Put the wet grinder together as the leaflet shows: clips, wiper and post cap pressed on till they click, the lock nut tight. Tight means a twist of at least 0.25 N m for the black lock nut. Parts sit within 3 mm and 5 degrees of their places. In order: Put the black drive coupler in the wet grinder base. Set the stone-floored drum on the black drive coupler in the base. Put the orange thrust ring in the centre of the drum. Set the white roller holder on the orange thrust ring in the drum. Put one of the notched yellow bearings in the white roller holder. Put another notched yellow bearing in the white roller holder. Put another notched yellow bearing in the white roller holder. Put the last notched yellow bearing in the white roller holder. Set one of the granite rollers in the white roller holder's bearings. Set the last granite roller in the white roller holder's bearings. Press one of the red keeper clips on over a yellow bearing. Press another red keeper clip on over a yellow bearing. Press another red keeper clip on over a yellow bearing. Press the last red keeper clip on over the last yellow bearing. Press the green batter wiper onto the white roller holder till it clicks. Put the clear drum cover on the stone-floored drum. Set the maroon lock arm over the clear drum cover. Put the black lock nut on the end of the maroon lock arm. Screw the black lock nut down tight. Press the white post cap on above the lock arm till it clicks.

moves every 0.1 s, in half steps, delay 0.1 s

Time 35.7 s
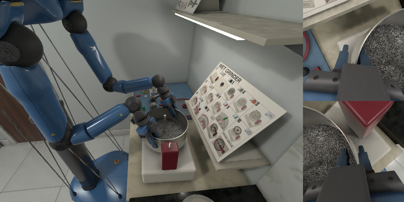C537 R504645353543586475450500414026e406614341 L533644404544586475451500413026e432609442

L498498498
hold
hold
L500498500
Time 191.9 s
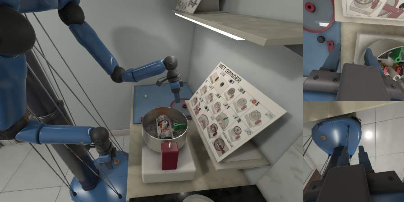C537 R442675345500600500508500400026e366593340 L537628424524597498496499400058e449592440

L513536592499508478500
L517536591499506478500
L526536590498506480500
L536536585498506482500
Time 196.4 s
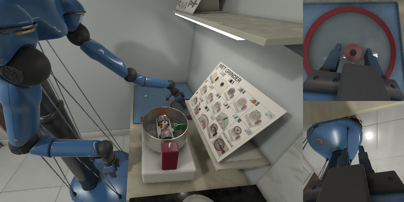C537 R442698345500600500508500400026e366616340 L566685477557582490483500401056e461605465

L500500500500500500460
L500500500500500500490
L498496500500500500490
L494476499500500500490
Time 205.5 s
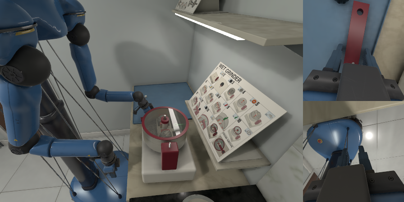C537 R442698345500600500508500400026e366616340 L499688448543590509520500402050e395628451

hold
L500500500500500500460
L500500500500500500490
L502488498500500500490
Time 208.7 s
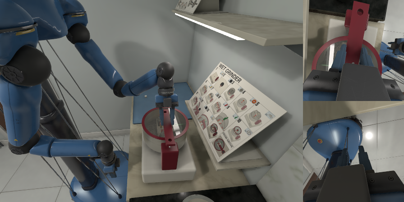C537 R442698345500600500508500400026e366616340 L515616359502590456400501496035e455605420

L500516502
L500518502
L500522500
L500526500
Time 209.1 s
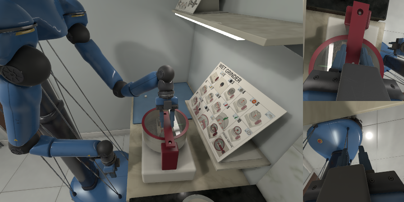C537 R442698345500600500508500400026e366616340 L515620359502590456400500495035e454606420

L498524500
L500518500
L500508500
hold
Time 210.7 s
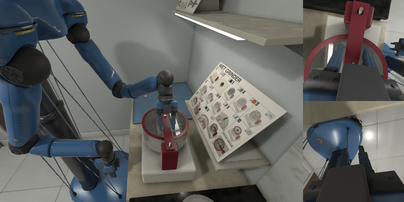C537 R442698345500600500508500400026e366616340 L515625360502590456400500495048e452607422

L524446551502492498500
L537452579501486494500
L544472602496476481500
L545494616495468471500
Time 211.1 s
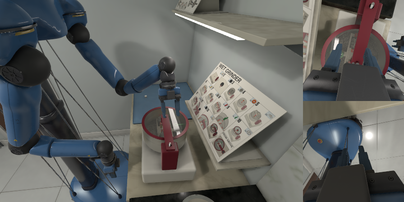C537 R442698345500600500508500400026e366616340 L522613373510590457401504486054e456605425

L540512624500462480500
L533526625507458493500
L528538624510454501500
L522546621511452507500
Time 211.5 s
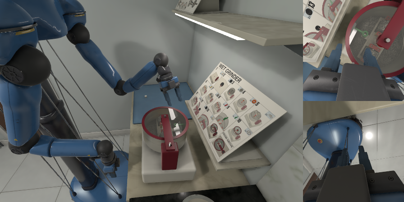C537 R442697346500600500508500400026e366616340 L529616397531587463409516461054e450613437

L515558615511454511500
L505574607511458511500
L500586599509462511500
L495594590507466513500
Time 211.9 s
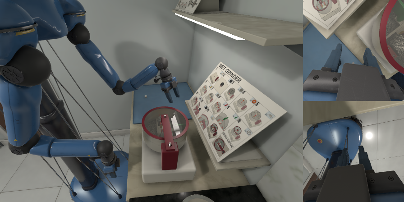C537 R443698345500600500508500400026e366616340 L533631426534592483429514431054e445617444

L492600586508468519500
L492600584509472527500
L488600583508474535500
L486598581506476537500
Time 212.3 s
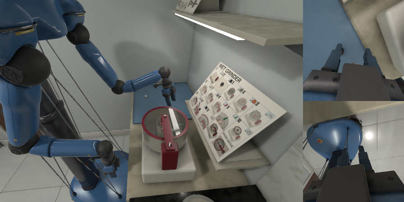C537 R442698345500600500508500400026e366616340 L531654445520598495445507417054e442619449

L483592577505480529500
L482584570504484517500
L483566556503488508500
L487546541502492504500
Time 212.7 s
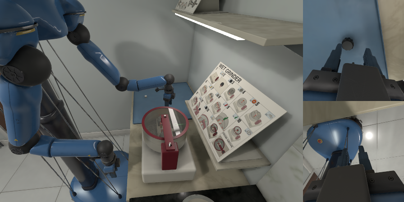C537 R443698345500600500508500400026e366616340 L528672460502600499456500410054e447616454

L493524521
hold
hold
hold
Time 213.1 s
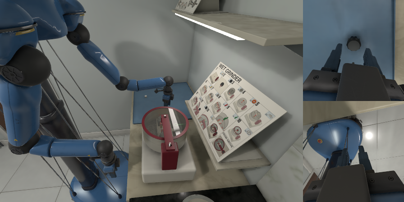C537 R442698345500600500508500400026e366616340 L526679466500600500459500409054e447616456

hold
L498522500
L498544498
L500546498
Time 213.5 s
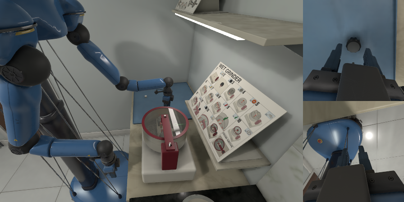C537 R442698345500600500508500400026e366616340 L526682466499600500459500409054e447616456

L502536500
L500520500500500498500
hold
hold
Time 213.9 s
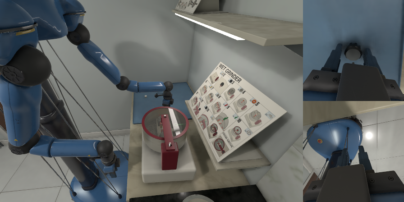C537 R443698345500600500508500400026e366616340 L526689465500600500459500409054e448615456

hold
L500498500500500500460
L500500500500500500460
L500500500500500500460
hold
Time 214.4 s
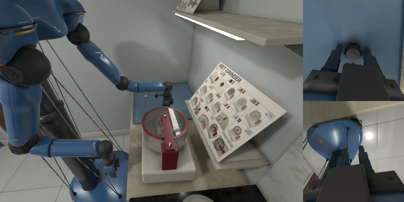C537 R442698345500600500508500400026e366616340 L526689465500600500459500409054e448615456

hold
L500498500500500500460
L500496500
L501474494
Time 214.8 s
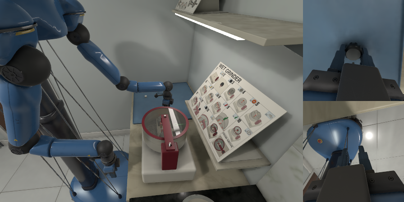C537 R442698345500600500508500400026e366616340 L526688465500600500459500409038e448615456

L500450482
L501428462501500494500
L500414446500502486500
L502408434499502472500
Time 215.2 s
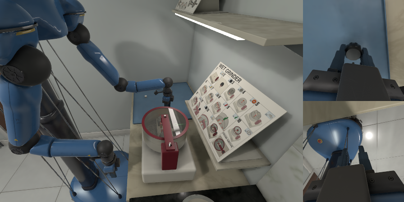C537 R443698346500600500508500400026e366616340 L527676459504600500459502409038e445617454

L503404428499500456500
L501402424496500451500
L501398422491502455500
L503398422491504471500
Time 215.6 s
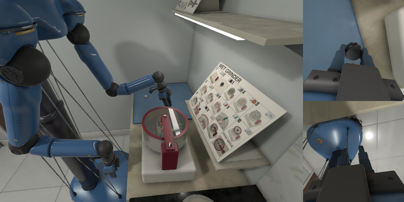C537 R442698345500600500508500400026e366616340 L527654443536593498461513409038e432623449

L503400422491504489500
L505402420492502499500
L506404416492502503500
L503422404492504503500
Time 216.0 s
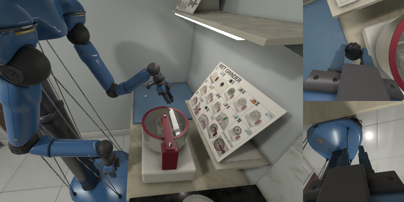C537 R442698345500600500508500400026e366616340 L528632426544590492460511409038e434622445

L501444389490504503500
L500460381490504503500
L499468377490506503500
L497476375490506503500
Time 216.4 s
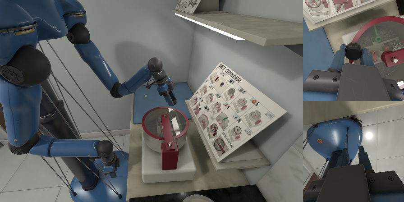C537 R442698345500600500508500400026e366616340 L528620401541590484457504410038e444616435

L495482373491504505500
L493488374496504514500
L490490380503502523500
L490492400513502530500
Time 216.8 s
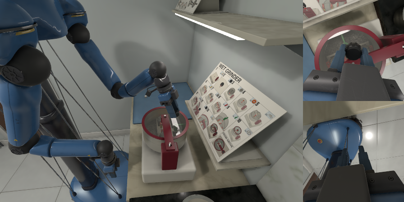C537 R442698345500600500508500400026e366616340 L526617373533592480454497411038e450609422

L491494424518502532500
L493494439520502533500
L489492436521500531500
L485492420516500522500
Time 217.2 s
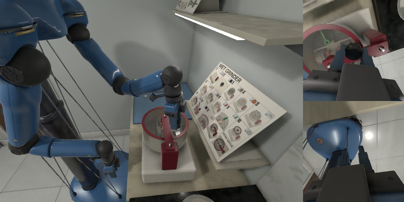C537 R442698345500600500508500400026e366616340 L524616355509599494454499411038e460591406

L481494407509502511500
L481502419
L487508442
L495508471498500500500
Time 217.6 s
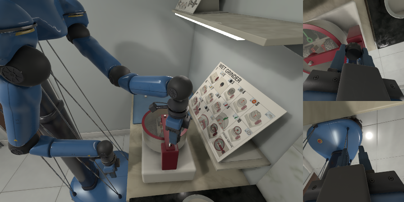C537 R442698345500600500508500400026e366616340 L521615337501600501454501411038e464571393

hold
L502500502
hold
L498500502
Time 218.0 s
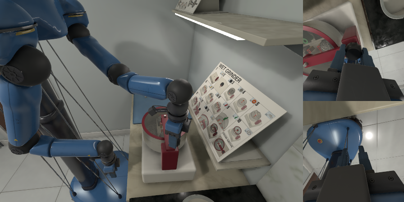C537 R443698346500600500508500400026e366616340 L520616335501600500454500411038e463568391

L489502505
L481506510
L478508512
L482508512
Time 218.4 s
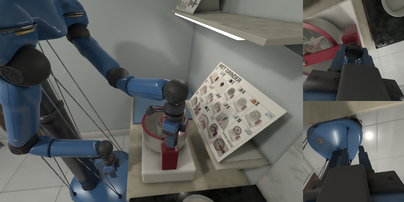C537 R442698345500600500508500400026e366616340 L518617336501600500454500411038e462573392

L491510507
L498512502
L500514498
L500516498
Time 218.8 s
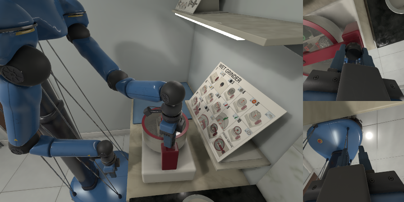C537 R442698346500600500508500400026e366616340 L516619338501600500454500411038e460577393

L500514500
L500510502
L500504500
hold
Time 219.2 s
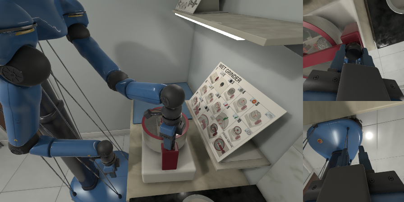C537 R442698345500600500508500400026e366616340 L516622337501600500454500411038e460578393

hold
L500504500500544500500
L500504502500588500500
L500504500500602500500
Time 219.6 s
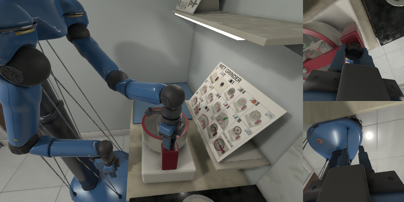C537 R442698345500600500508500400026e366616340 L516622337500600500435500424038e460578393

L500504500500604500500
L500504500500606500500
L500504500502606500500
L500504500500606500500
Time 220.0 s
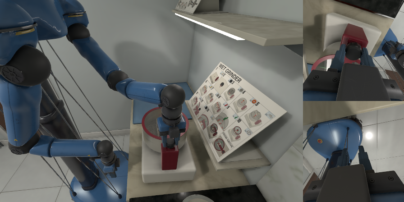C537 R442698346500600500508500400026e366616340 L516622337500600500400500494038e460577393

L498504500500606500500
L498504500502604498500
L498504500500606498500
L498504500500606500500
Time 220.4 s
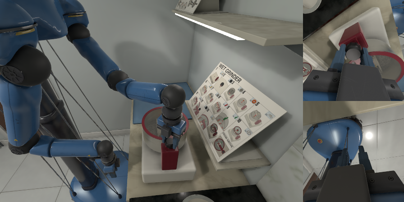C537 R442698345500600500508500400026e366616340 L516622337500600500420500560038e460577393

L498504502500606500500
L498504502500606500500
L498504502500604498500
L498504502500604498500
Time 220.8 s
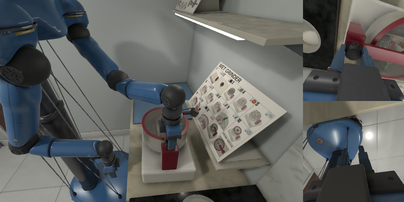C537 R442698345500600500508500400026e366616340 L516622337500600500488500599038e460577393

L498504502500598500500
L498504502502562500500
L498504502502522500500
hold
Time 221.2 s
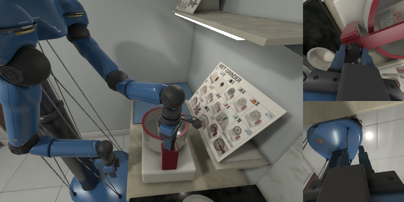C537 R442698345500600500508500400026e366616340 L516622337501600500552500585038e460578393

hold
L498504504500500500510
hold
hold
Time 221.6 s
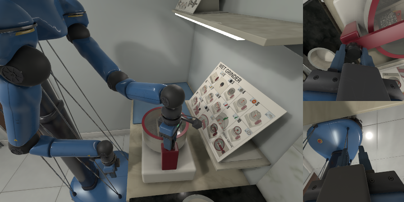C537 R442698345500600500508500400026e366616340 L516622337501600499552500585038e460578393

hold
hold
hold
L500498498500476500500
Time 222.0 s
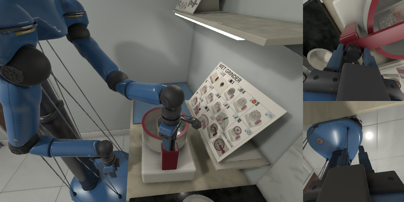C537 R442698346500600500508500400026e366616340 L516623338501600500552500585048e460578393

L500500498500432500500
L500500500500402500500
L500500502500394502500
L500498500500394502500
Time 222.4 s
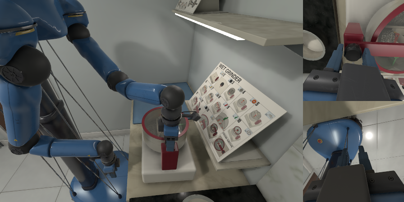C537 R442698345500600500508500400026e366616340 L516623337501600500499500600048e460578393

L500498500500392500500
L498500500500392500500
L498500500500392500500
L500500500500394500500
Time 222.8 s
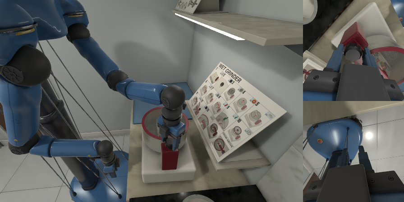C537 R442698345500600500508500400026e366616340 L516623338500600500433500574048e460578393

L500500500500394500500
L500500500500392500500
L500498500500392500500
L500498500498394500500
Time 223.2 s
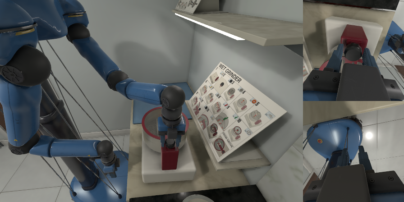C537 R442698345500600500508500400026e366616340 L516623337500600500400500490048e460577393

L500500500498394500500
L500500502500392500500
L500500502500392502500
L498500500500392502500
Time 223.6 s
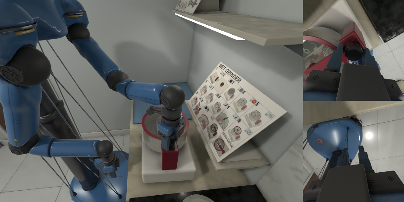C537 R442698345500600500508500400026e366616340 L516622338501600500440500420048e460578393

L500500500500394500500
L500498500500394500500
L500500500500392500500
L500500500500392500500
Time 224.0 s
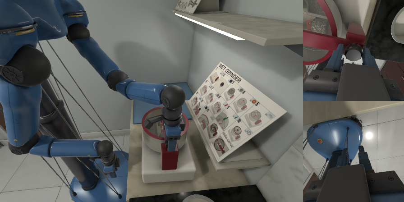C537 R442698345500600500508500400026e366616340 L516623338500600500508500400048e460578393

L500500500498392500500
L500498500498394500500
L500500500500394500500
L500500500500392500500
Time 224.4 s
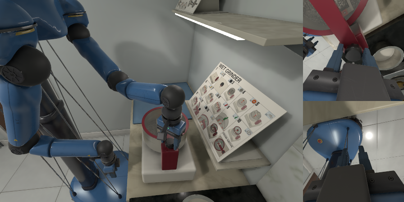C537 R442698345500600500508500400026e366616340 L516623337500600499579499439048e460578393

L498500500500392500500
L498498500500394500500
L500498500500394500500
L500500500500418500500
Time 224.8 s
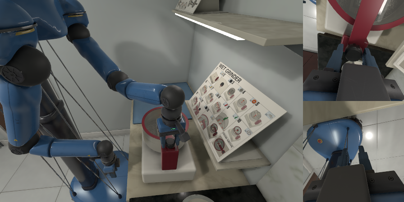C537 R442698345500600500508500400026e366616340 L516623337501600500598499518048e460578393

L500500502500460500500
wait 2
L500500500
L500500500500500500460
L500500500500500500460
